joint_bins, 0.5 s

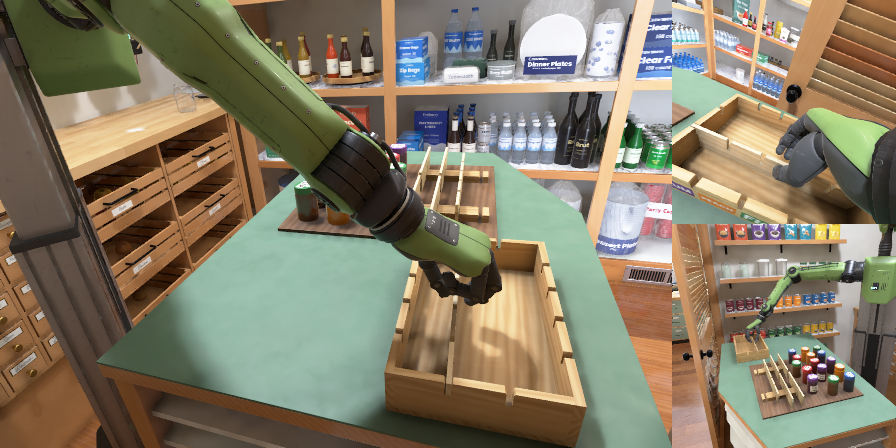R joints -53 93 71 0 138, 387 -669 963, 22 14 -97, 69 -72 5, 16, tips 15 31 124, 23 62 125, 6 63 126, -10 40 66. Torso joints 815. Base. Camera 71 -988 1293, 39 80 -46, 88 -47 -8

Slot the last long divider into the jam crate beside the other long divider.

128 128 128 128 128 45 128 128 128 128 128 128 128 128 128 128 128 128 168 128 128 128
